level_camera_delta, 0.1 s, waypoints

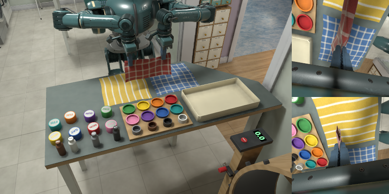R -93 642 962, 0 100 -1, -30 1 95, 2. L 73 643 1015, 0 100 0, -30 0 96, 2. Base. Camera 822, -2 67 74, 100 2 0

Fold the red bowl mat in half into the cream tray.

R499500500500500500498 L500500500501500499499 B500503500
